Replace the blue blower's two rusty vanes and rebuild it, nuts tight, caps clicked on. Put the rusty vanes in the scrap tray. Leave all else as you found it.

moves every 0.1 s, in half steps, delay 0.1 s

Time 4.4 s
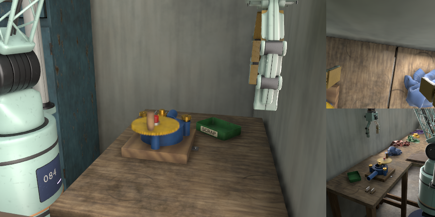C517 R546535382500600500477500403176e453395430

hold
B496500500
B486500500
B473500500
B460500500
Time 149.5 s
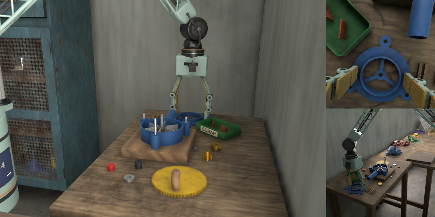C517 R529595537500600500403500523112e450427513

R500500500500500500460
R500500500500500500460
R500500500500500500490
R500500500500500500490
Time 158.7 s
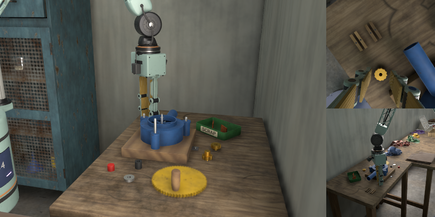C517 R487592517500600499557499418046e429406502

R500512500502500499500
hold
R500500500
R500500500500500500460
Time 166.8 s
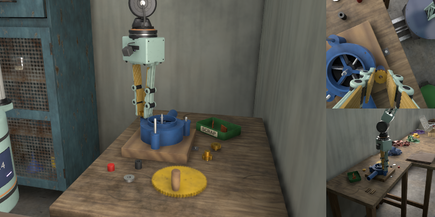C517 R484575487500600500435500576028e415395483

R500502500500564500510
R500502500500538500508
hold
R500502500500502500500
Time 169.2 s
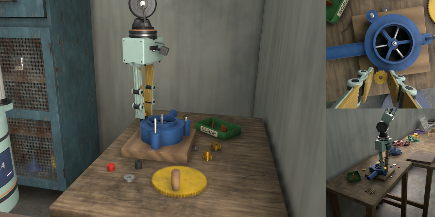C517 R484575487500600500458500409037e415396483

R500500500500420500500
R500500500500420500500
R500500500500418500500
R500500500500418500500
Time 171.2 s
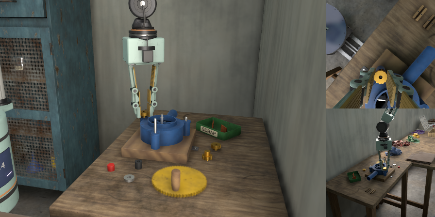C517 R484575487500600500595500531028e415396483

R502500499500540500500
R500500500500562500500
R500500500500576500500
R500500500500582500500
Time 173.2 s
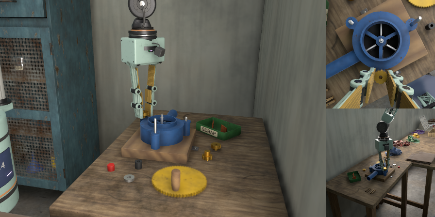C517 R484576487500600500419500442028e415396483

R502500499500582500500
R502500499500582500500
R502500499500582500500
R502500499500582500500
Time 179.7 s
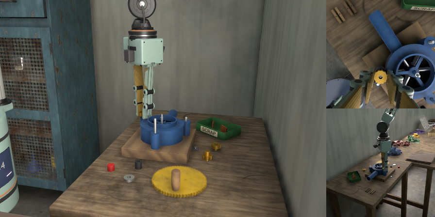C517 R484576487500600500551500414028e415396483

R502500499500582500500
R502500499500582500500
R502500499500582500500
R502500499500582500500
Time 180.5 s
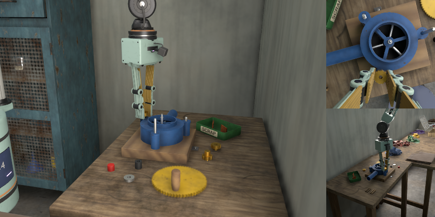C517 R484576487500600500435500424028e415396483

R502500499500582500500
R502502499500582500500
R502502499500582500500
R502502499500582500500
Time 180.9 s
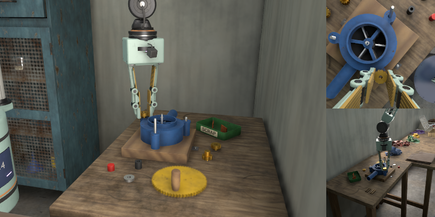C517 R484576487500600500403500477028e415396483

R502502499500582500500
R502502499500582500500
R502502499500582500500
R502502499500582500500
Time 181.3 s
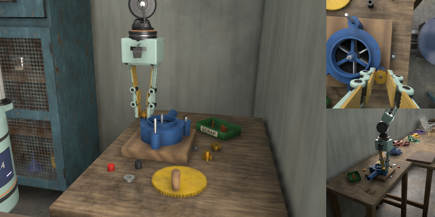C517 R484576487500600500407500538028e416396483

R502502499500582500500
R502502499500582500500
R502502499500574500500
R502502499500562500510
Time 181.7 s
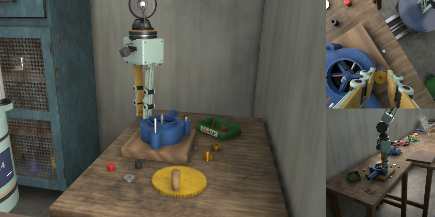C517 R484576487500600500447500585028e416396483

R500502500500538500508
hold
R500500500
hold
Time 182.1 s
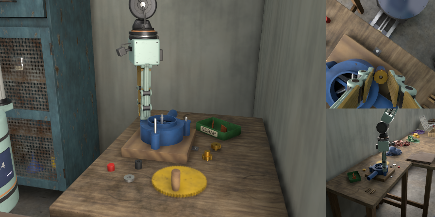C517 R484576487500600500475500597037e416396483

hold
hold
R500500500500474500500
R500500500500448500500
R500500500500432500500
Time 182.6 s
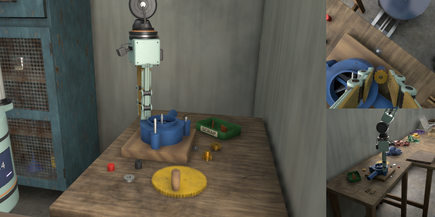C517 R485576487500600500467500595037e416396483

R500500500500424500500
R500500500500420500500
R500500500500418500500
R500500500500420500500
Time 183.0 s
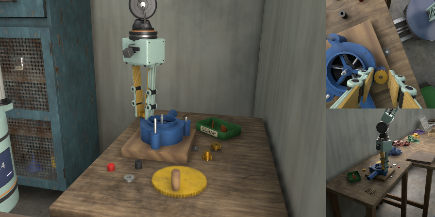C517 R485576487500600500422500563037e416396483

R500500500500420500500
R500500500500420500500
R500500500500420500500
R500500500500420500500
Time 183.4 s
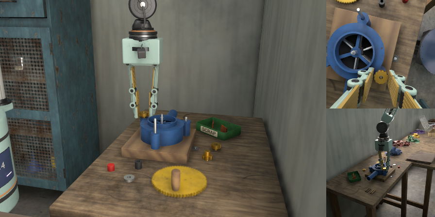C517 R485576487500600500400500507037e416396483

R500500500500418500500
R500500500500418500500
R500500500500420500500
R500500500500420500500
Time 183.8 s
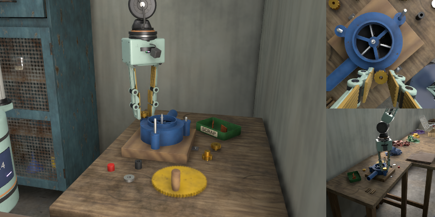C517 R485576487500600500415500448037e416396483

R500500500500420500500
R500500500500420500500
R500500500500420500500
R499500498500420500500
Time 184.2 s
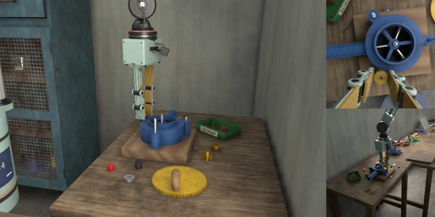C517 R485576487500600500460500408037e416396483

R499500498498420501500
R500500500498418501500
R501500502500418500500
R500500500500420500500
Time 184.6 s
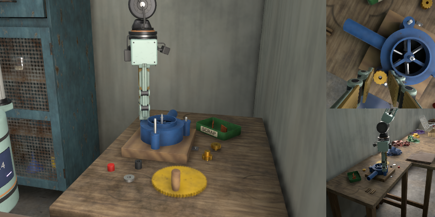C517 R485576487500600500520500402037e416396483

R500500500500420500500
R500500500500420500500
R500500500500420500500
R500500500500420500500
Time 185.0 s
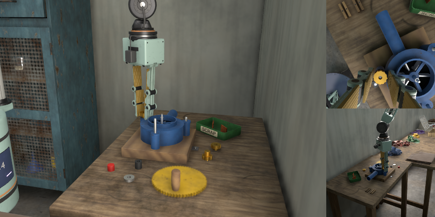C517 R485576487500600500573500432037e416396483

R500500500500420500500
R500500500500420500500
R500500500500418500500
R500500500500420500500
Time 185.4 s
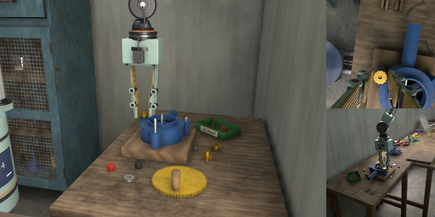C517 R485576487500600500599500486037e416396483

R500500500500420500500
R500500500500420500500
R500500500500426500500
R500500500500436500464
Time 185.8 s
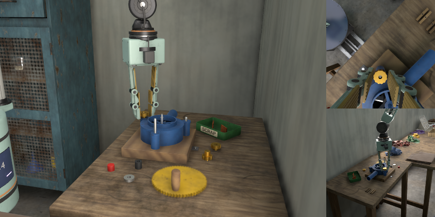C517 R485576487500600500589500545037e416396483

R500500500500460500500
R500500500500486500500
hold
hold
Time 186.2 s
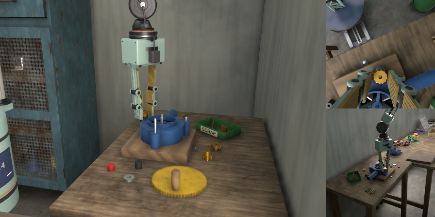C517 R485576487500600500571500571037e416396483

hold
hold
hold
hold
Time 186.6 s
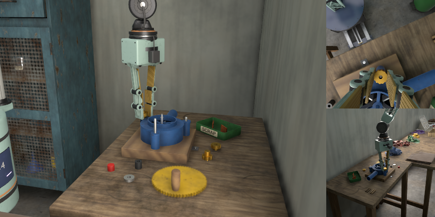C517 R484576487500600500571500571029e416396483

R500500500500522500500
R500500500500548500500
R500500500500568500500
R500500500500578500500
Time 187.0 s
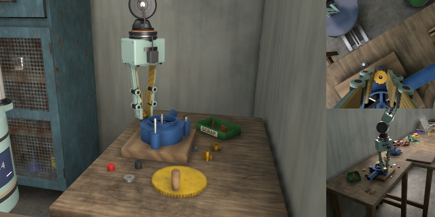C517 R484576487500600500582500557028e416396483

R500500500500580500500
R500500500500582500500
R501500502500582500500
R501500502500582500500
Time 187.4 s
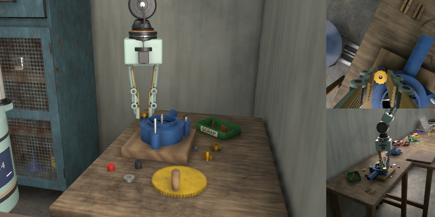C517 R484576487500600500600500501028e416396483

R503500501500582500500
R502500499500582500500
R502500499500582500500
R503500501500582500500
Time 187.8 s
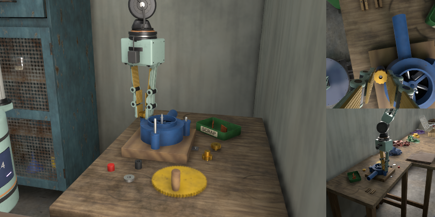C517 R484576487500600500582500442028e416396483

R503500501500582500500
R503500501500582500500
R502500499500582500500
R502500499500582500500
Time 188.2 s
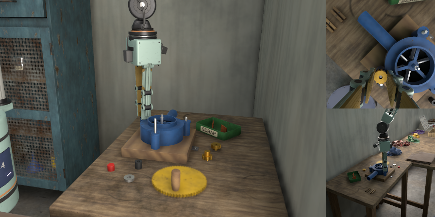C517 R484576487500600500533500405028e416396483

R502500499500582500500
R502500499500582500500
R502500499500582500500
R502500499500582500500
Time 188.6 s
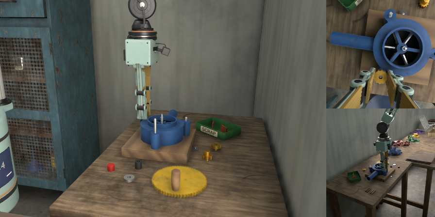C517 R484576487500600500471500404028e416396483

R502500499500582500500
R502500499500582500500
R502500499500582500500
R502500499500582500500
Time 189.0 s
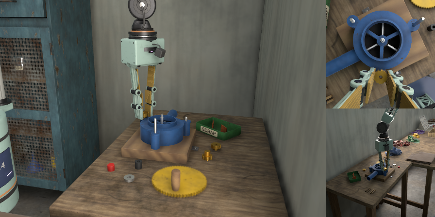C517 R484576487500600500421500439028e416396483

R502500499500582500500
R501500497500582500500
R501500497501582502500
R502500499501584502500
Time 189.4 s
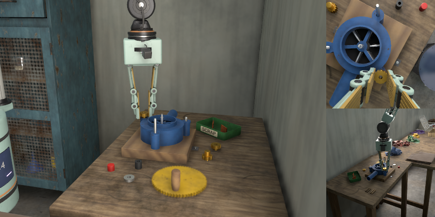C517 R484576487501600500400501496029e415396483

R502500499501584502500
R502500499500580500500
R501500497500574500500
R499500498501560502500
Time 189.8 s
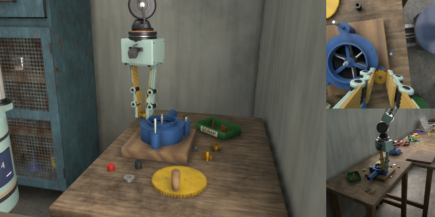C517 R484576487501600500416501554028e416396483

R502500499501532502500
R500500500500510500500
hold
hold
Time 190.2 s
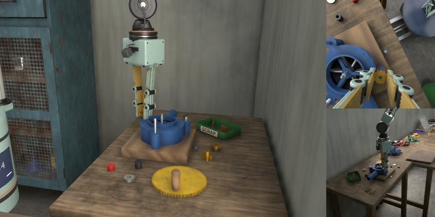C517 R484576487500600500433500574028e416396483

R499500498500500500510
R500500500500500500509
hold
hold
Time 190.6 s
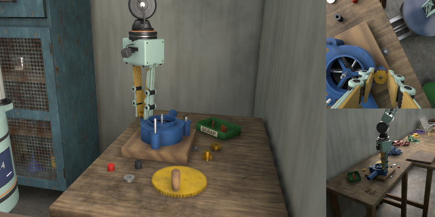C517 R484576487500600500433500574039e416396483

hold
hold
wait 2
R500478500500496500508
R504454499500486500500
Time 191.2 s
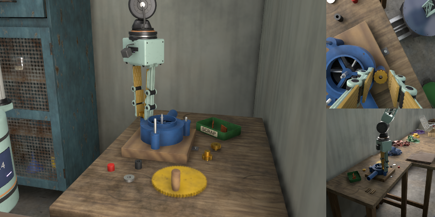C517 R484576487500600500433500574038e416396483

R518438492500460500500
R537444486500436500500
R553460481501424502500
R564478477501424502500
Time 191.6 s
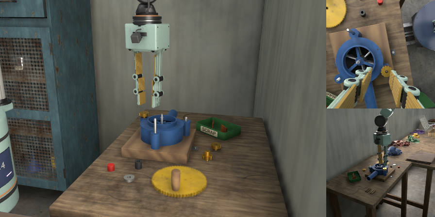C517 R490564485501600500412500547046e409392481

R572494475498424501500
R574502474499424498500
R574512474499424498500
R574518474499424498500
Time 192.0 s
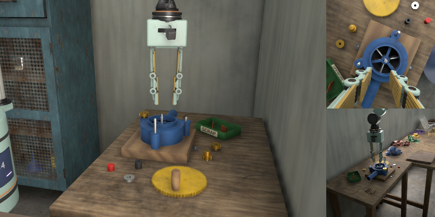C517 R505562480499600501400499492046e417397479

R572522475499422498500
R571526473499422496500
R572530475499422496500
R568532478499424496500
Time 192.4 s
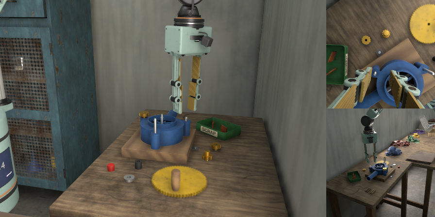C517 R520567474499600500422499438046e430405476

R568538476501424496500
R564542477501422496500
R562548478499422496500
R555554482499422496500
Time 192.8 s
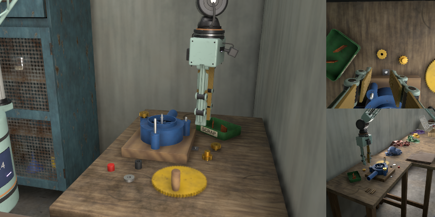C517 R534575469498600501470500405046e443415473

R547558483501426496500
R532552488501438496500
R517542494499454496500
R506524498499476496500
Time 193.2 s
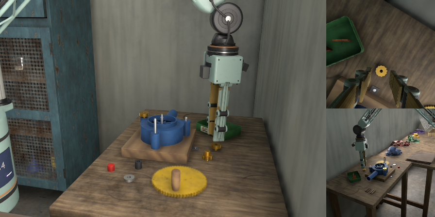C517 R543587466498600501520501402046e454425471

R502508499499492496500
hold
hold
R500518500
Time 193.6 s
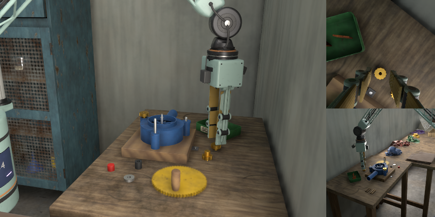C517 R543588466500600500527500404046e455426471

R501532502
R501536502
R500526500
R500516500
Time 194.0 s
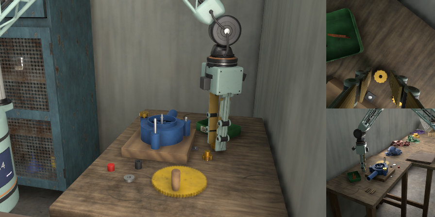C517 R544594466500600500527500404046e457429471

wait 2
R500498500500500500460
R500500500500500500460
R500500500500500500460
hold
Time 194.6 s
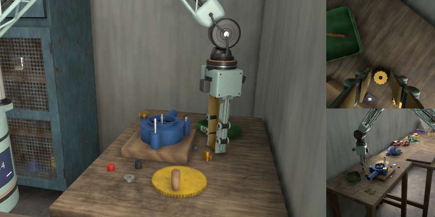C517 R544596466500600500527500404046e458430471

hold
hold
R500500500500500500465
hold
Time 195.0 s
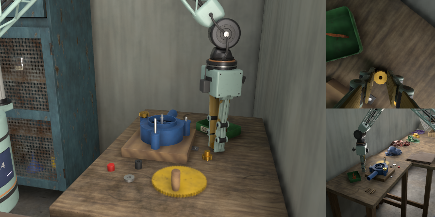C517 R543596466500600500527500404029e458430471

hold
hold
R500484500500486500500
R498468501500468500500
R494458502500446500500
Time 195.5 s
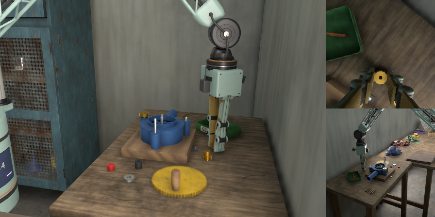C517 R544595466500600500531500405028e457429471

R493460504500430500500
R489460506501424502500
R486460509501424502500
R482464510501424502500
